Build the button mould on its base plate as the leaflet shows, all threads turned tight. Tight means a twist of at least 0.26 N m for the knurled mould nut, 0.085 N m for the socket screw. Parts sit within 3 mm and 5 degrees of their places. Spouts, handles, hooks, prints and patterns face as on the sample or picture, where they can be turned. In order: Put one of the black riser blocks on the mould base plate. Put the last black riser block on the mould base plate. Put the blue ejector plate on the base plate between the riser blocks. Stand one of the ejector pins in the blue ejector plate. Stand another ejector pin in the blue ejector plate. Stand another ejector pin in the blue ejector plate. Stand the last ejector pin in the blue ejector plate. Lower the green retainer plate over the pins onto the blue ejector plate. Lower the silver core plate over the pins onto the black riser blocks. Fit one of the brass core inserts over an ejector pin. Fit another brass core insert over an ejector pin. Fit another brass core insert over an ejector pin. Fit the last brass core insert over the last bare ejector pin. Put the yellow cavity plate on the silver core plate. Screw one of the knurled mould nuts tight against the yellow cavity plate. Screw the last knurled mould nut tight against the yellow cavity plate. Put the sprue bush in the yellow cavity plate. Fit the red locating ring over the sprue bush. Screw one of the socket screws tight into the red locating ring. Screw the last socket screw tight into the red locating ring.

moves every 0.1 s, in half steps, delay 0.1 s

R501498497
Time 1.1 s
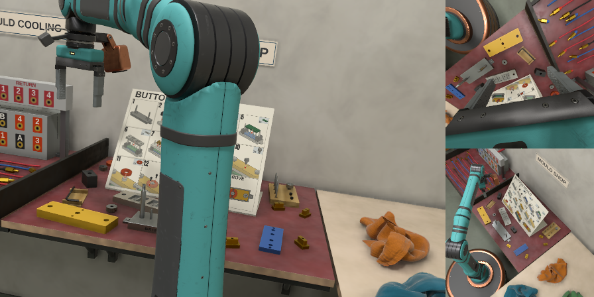C514 R421543495500600500411500546110

R509488500
R521474505
R551462516
R586458530
R615462544
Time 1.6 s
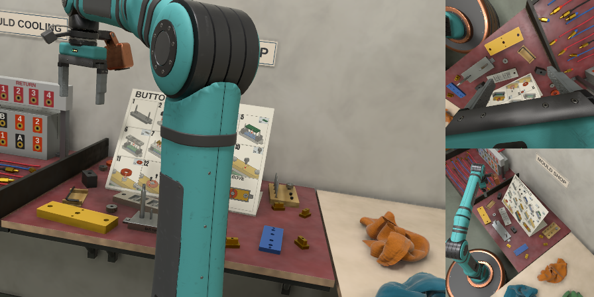C514 R425540496500600500411500546110

R632470551
R640476553
R643480554
R645480553
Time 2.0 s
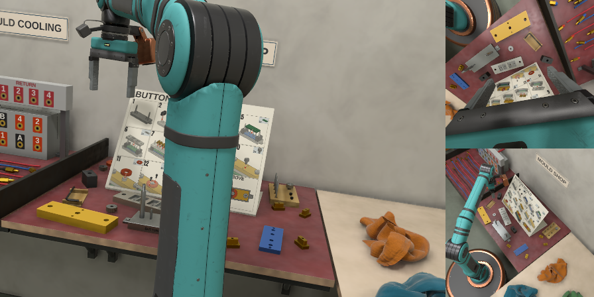C514 R442536503499600499411500546110

R645480553
R645480553
R645482553
R645482553
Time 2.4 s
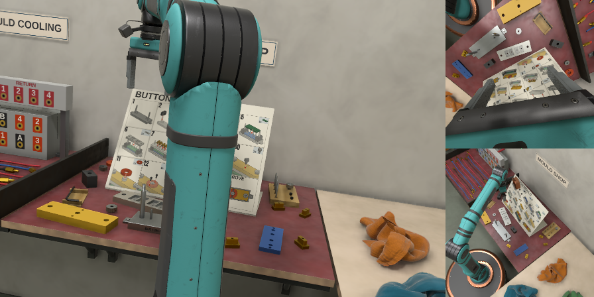C514 R463533512499600500411500546110

R646482555
R644482556
R643484554
R634488550
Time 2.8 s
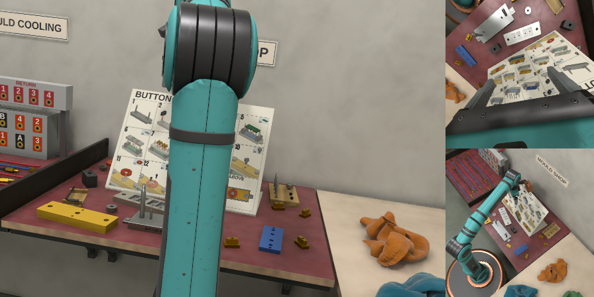C514 R488531522499600500411500546110

R621496545
R594504534
R566512522
R538512512
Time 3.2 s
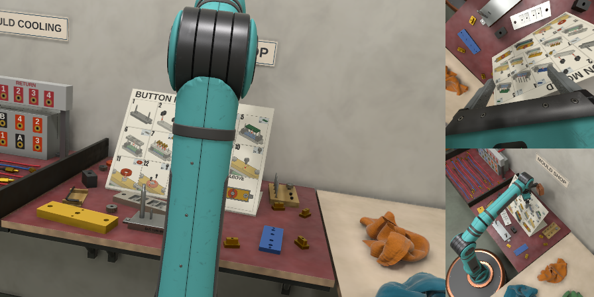C514 R506530529499600500411500546110

R520508503
hold
hold
hold
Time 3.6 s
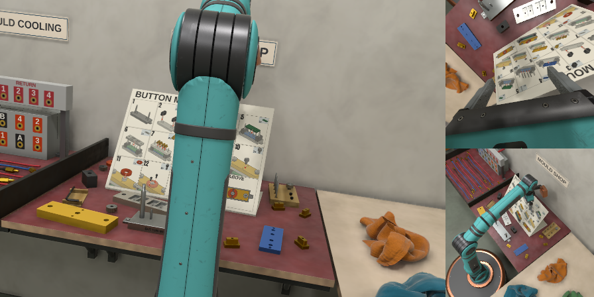C514 R509532530500600500411500546110

hold
hold
hold
R500494496
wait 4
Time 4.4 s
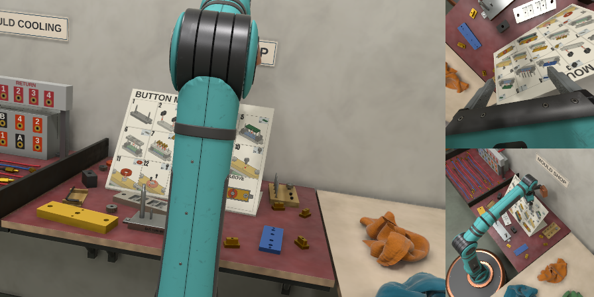C514 R509532530500600500411500546110

E501503
E509521
E523552
E537584
E546605
E545604
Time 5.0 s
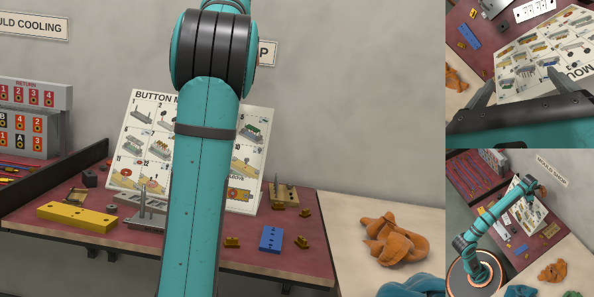C514 R509532530500600500411500546110

E535582
hold
hold
hold
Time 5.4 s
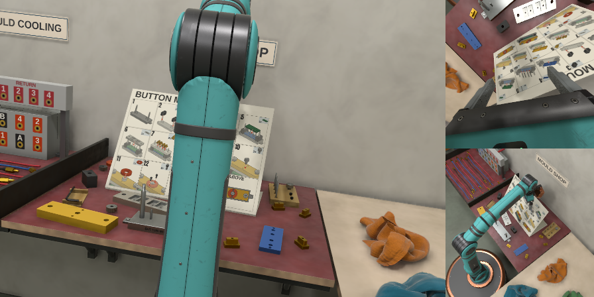C514 R509532530500600500411500546110

hold
hold
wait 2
R501502484502496499500
R498512470502492499500
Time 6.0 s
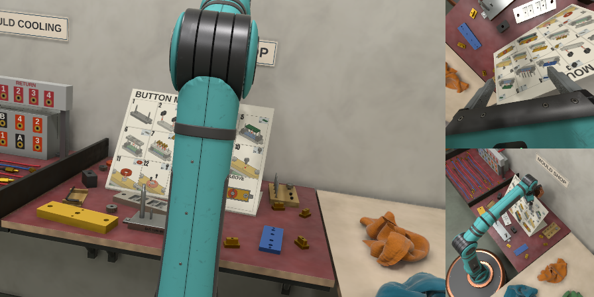C514 R509532530500600500411500546110

R496540448502488499500
R494572436501484502500
R494602427500482500500
R494616424500480500500
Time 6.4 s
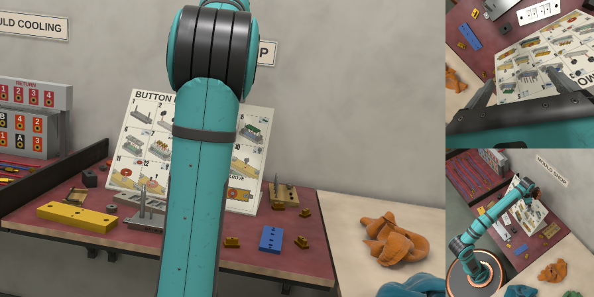C514 R508537524500600500409500542110

R493622423500480500500
R494622421500480500500
R495622421500480500500
R492622420500480500500
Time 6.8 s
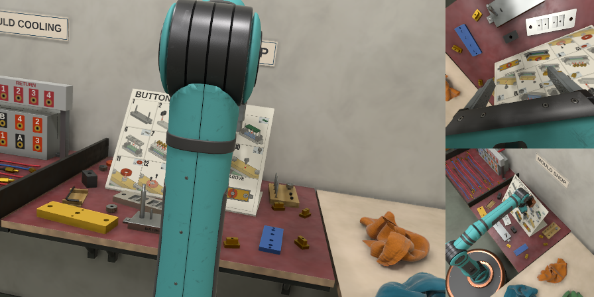C514 R507555513500600500405500532110

R493622423500480500500
R492620427500480500500
R494610435500484500500
R495596448500486500500
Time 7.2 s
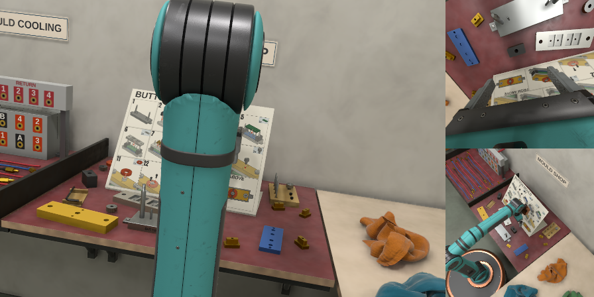C514 R506574502500600500402500522110

R497572464
R498550476
R500530488
hold
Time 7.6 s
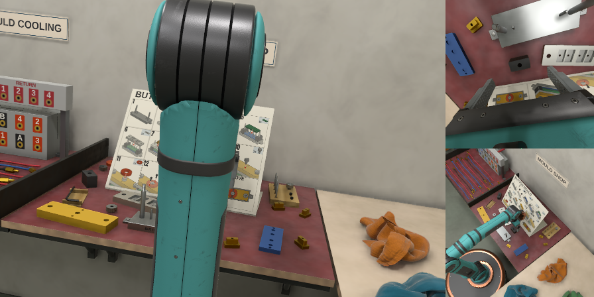C514 R506588495500600500401500516110

hold
hold
hold
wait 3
R498516498500500500468
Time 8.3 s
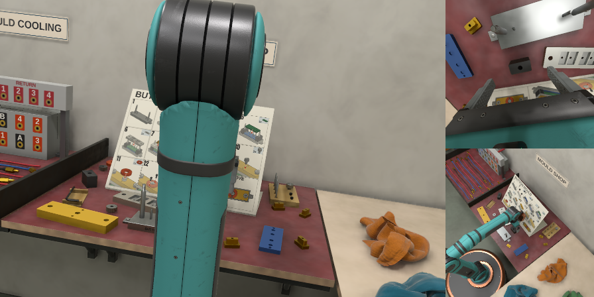C514 R506589495500600500401500516110

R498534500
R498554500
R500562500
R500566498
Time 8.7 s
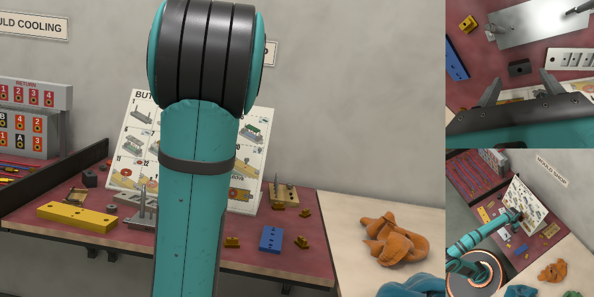C514 R505595495500600500401500516078

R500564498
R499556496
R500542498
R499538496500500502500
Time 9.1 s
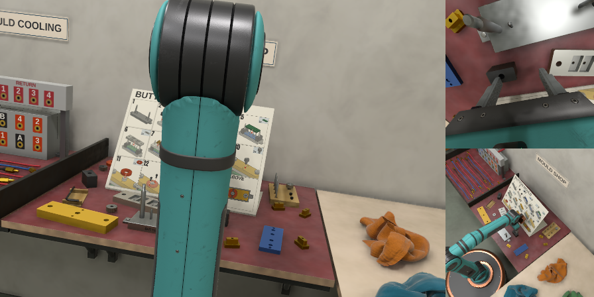C514 R505602495501600500401501516078

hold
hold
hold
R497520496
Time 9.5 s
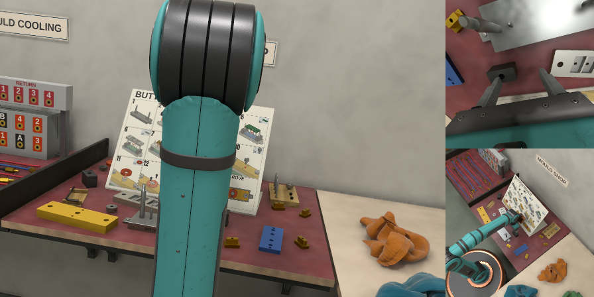C514 R506603495505600500401505516078

R499504496
R505488493
R513474490
R528470484
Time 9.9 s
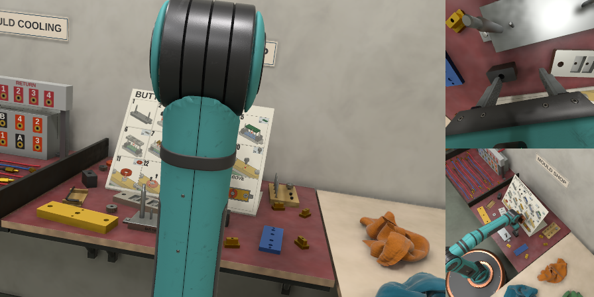C514 R506602495502600500401502515078

R543474479
R545484479
R538494484
R522498488
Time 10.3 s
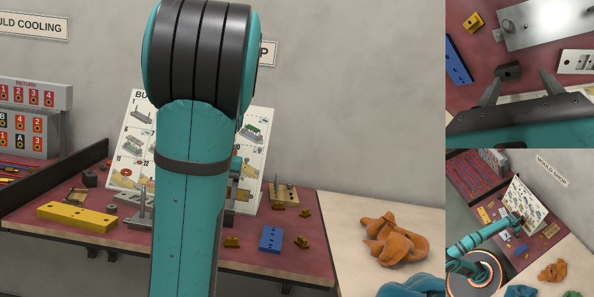C514 R512599492500600500401500516078

hold
hold
hold
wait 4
R502482498
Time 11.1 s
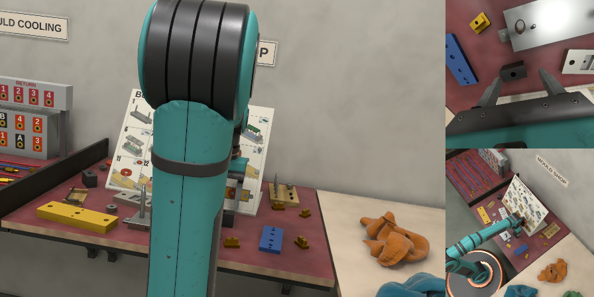C514 R514599491500600500401500516078

R506468497500498500500
R513460494500494500500
R521466491500490500500
R521482491
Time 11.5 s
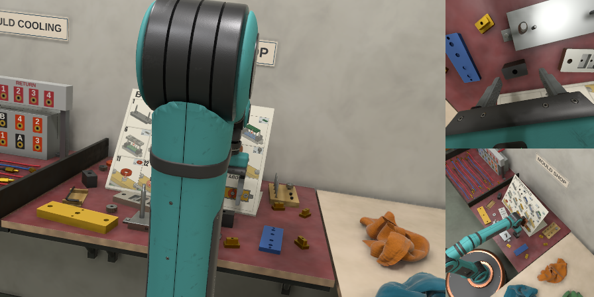C514 R515595491500600500401500513078

R515500492500494500500
R507506495
hold
hold
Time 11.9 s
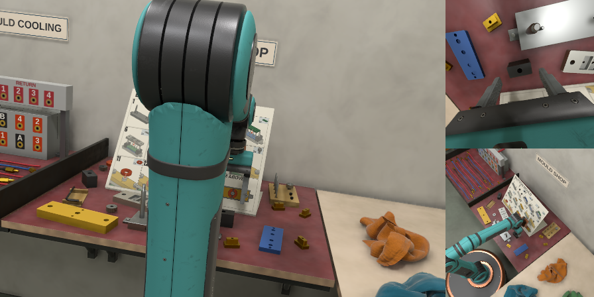C514 R517595490500600500401500511078

hold
hold
R500516498
R500534498
R500552498
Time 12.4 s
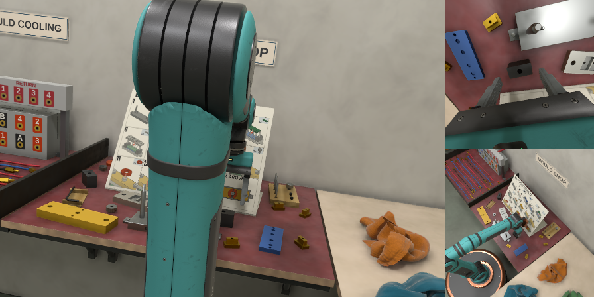C514 R517596490500600500401500511078

R500558498
R500554498
R500542498
R498526498
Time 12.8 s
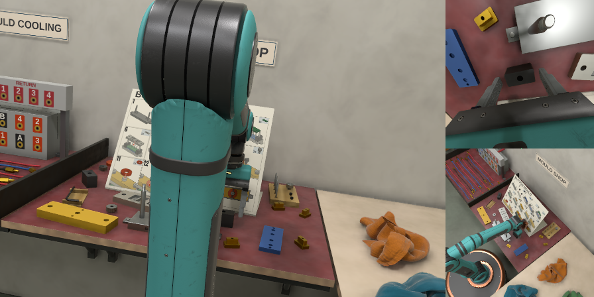C514 R517604490500600500401500511078

hold
hold
hold
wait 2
R500498498500500500460
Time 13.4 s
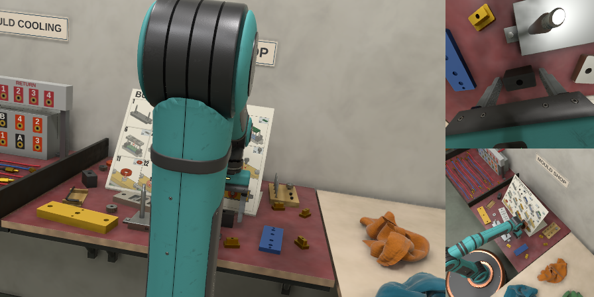C514 R517607490500600500401500511078

R500498498500500500460
R500498498500500500460
R500498498500500500460
R500498498500500500490
R500498498500500500490
R500498498500500500490
hold
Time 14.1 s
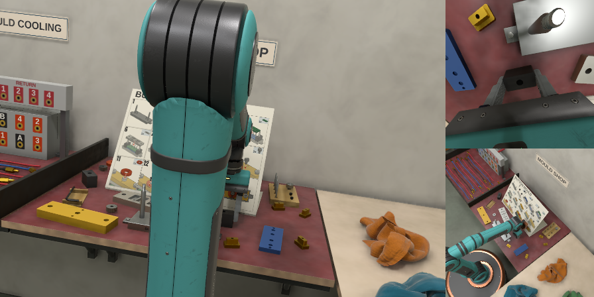C514 R517607490500600500401500511058

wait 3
R498478498500498500500
R492454497500492500500
R469424491500472500500
R442406483502448500500
R414406476500424500500
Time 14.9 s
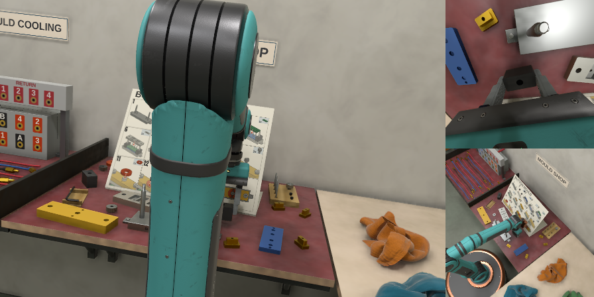C514 R515601489500600500400500504058

R398414472500410500500
R389430470500402502500
R386438469500400502500
R383446469499398502500
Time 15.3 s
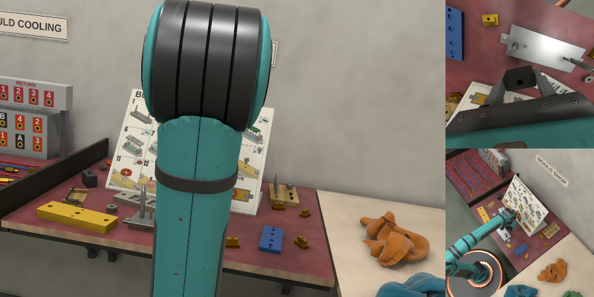C514 R498587485501600500412501453058

R385448470499398502500
R383450470499398502500
R386452469499400501500
R396462473500408500500
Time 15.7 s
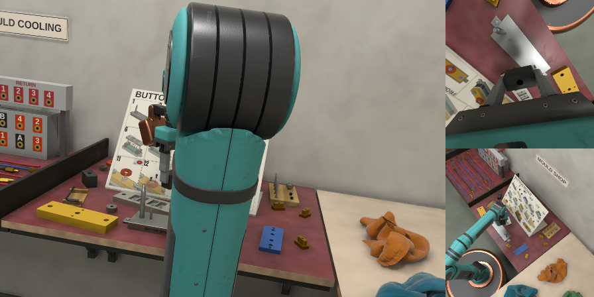C514 R482581481500600500443500418058

R410474475501420502500
R435494483501442502500
R458508488501462502500
R478512493
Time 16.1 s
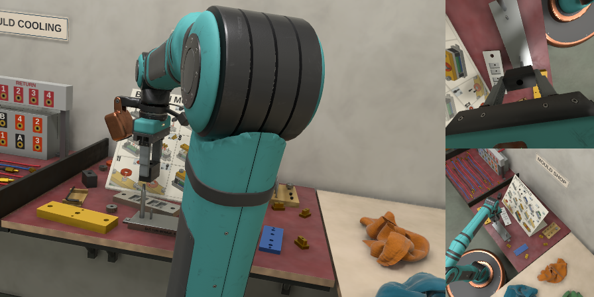C514 R469577478500600501482501402058

hold
hold
hold
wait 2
R500502500
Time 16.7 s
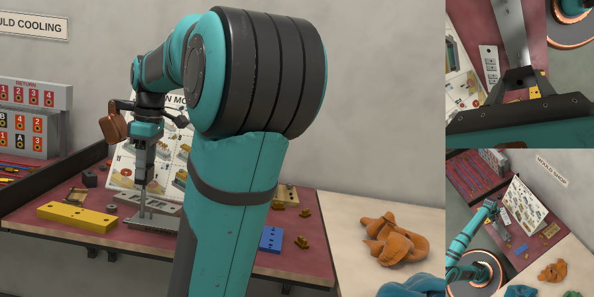C514 R467579477500600501486501401058

R502508500
R502512500500502500500
R500514500
R500518498
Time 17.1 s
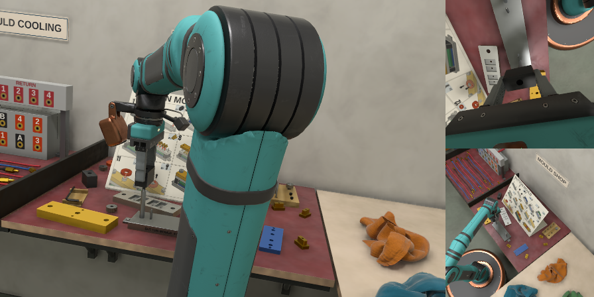C514 R468581478500600501485500401058

R500526498500500500500
R500534498
R500538498
R500542498
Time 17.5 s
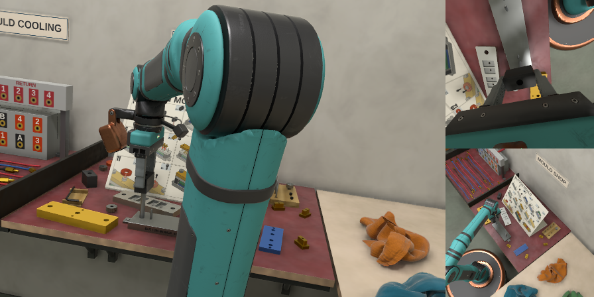C514 R468585478500600500485500401058

R500542498
R500544498
R500542498
R500542498
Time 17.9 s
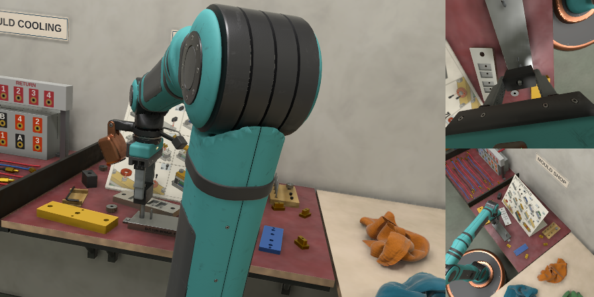C514 R467593478500600500485500401058

R502544498
R500542498
R500538498
R500530498
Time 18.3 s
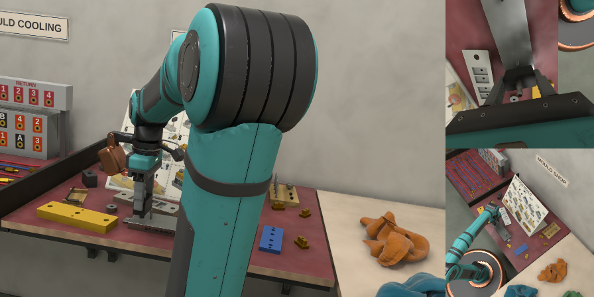C514 R468599478500600500485500401058

R500520498
hold
R500504498
hold
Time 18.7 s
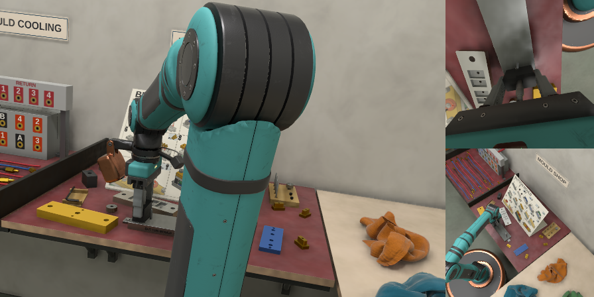C514 R467603478500600500485500401058

hold
R500500498500500500514
hold
hold
hold
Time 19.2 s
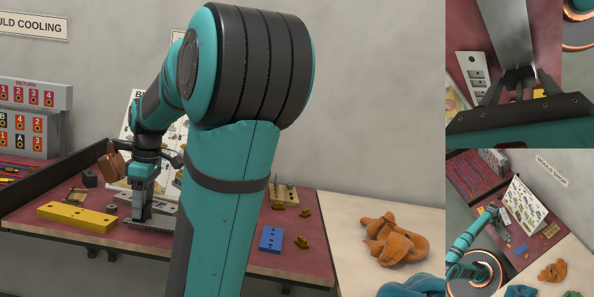C514 R467603478500600500485500401072

R502488498
R502468498
R491448507500502500500
R474436526500506500500
R450440554500512500500
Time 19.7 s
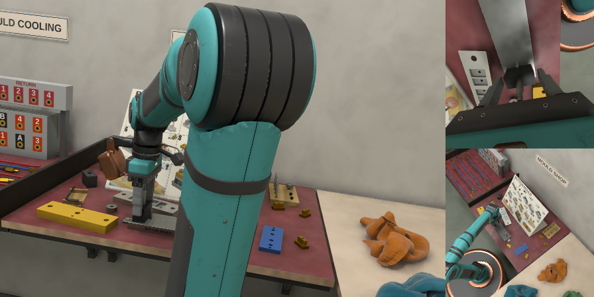C514 R467598478500600500485500401072

R428456580500518500500
R411474597500522500500
R401486605500524500500
R398494610500524500500
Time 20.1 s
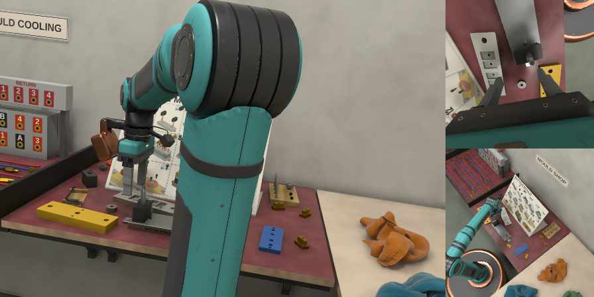C514 R457592490500600500476500403072

R397496610500526500500
R397496610501526502500
R398496610503528501500
R399496611503530501500
